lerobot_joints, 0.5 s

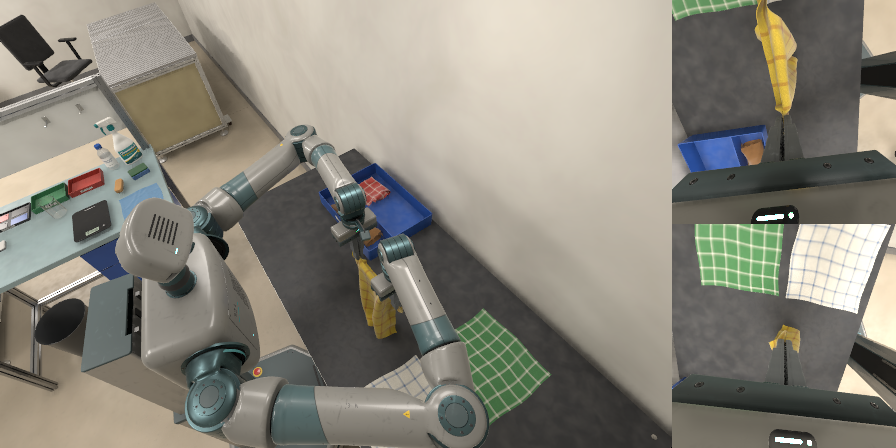R joints 92 30 -85 115 93 -94 -15, 523 -92 229, 0 0 -100, -98 -17 0, 2. L joints 91 33 -84 122 95 -95 10, 488 108 232, 0 0 -100, -98 -18 0, 3. Torso joints 751. Base. Camera 320 -497 1150, 12 63 -77, 93 -35 -13
{"right_j1.pos": 91.9, "right_j2.pos": 29.8, "right_j3.pos": -85.4, "right_j4.pos": 115.1, "right_j5.pos": 93.4, "right_j6.pos": -94.2, "right_j7.pos": -14.6, "right_grip.pos": 2, "left_j1.pos": 91.5, "left_j2.pos": 32.6, "left_j3.pos": -83.9, "left_j4.pos": 121.9, "left_j5.pos": 94.7, "left_j6.pos": -95.2, "left_j7.pos": 9.7, "left_grip.pos": 2, "t1.pos": 751.2, "forward.pos": 0.0, "left.pos": 0.0, "turn_left.pos": 0.0}

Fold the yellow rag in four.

{"right_j1.pos": 91.3, "right_j2.pos": 24.6, "right_j3.pos": -85.8, "right_j4.pos": 111.5, "right_j5.pos": 92.2, "right_j6.pos": -93.8, "right_j7.pos": -13.2, "right_grip.pos": 0, "left_j1.pos": 90.4, "left_j2.pos": 37.8, "left_j3.pos": -83.9, "left_j4.pos": 122.4, "left_j5.pos": 93.6, "left_j6.pos": -95.2, "left_j7.pos": 5.0, "left_grip.pos": 4, "t1.pos": 751.2, "forward.pos": 0.0, "left.pos": 0.0, "turn_left.pos": 0.0}
